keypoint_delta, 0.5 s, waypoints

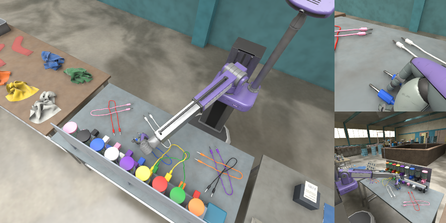R -149 1293 610, -53 84 14, 36 6 93, 9, tips 15 28 122, 15 67 123, 7 36 87, -9 32 79, -18 32 70. Base. Camera 1309, 5 83 56, 100 -6 0

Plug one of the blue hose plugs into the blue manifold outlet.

R500504500501499507496498494t500504500i501494499m500500500r500500499l501501500 B500500500
